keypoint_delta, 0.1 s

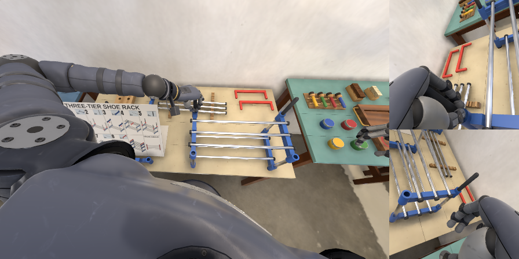R 540 408 151, 0 100 0, -65 0 76, 36, tips 15 21 124, 24 72 126, 6 72 125, -10 40 66, -21 39 60. L 3 504 363, 16 99 4, -87 16 -47, 2, tips 18 -39 123, 23 -51 123, 6 -61 125, -10 -43 56, -22 -42 51. Base. Head 25 63. Camera 751, 0 89 46, 100 0 0

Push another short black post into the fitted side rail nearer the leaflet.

R500501505498500502503500495t500500500i500500500m499500500r500500500l501500499 L497525504499499496492501492t499492497i500501499m500507498r500501500l501501500 B500500500
